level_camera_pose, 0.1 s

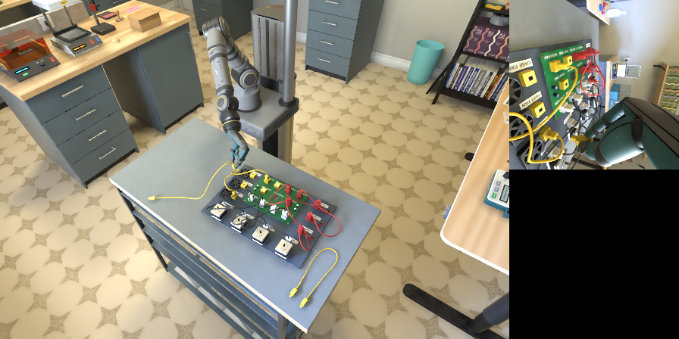R -110 777 753, -38 71 -59, 81 -5 -59, 0, tips 15 31 104, 14 49 106, 6 38 53. Base. Camera 1758, -4 73 68, 100 5 0
R472694438462571441581495441000t500500500i500500500m500500500 B500500500

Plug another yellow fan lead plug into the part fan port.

R478698437460569439583498444000t502519492i502479490m500500501
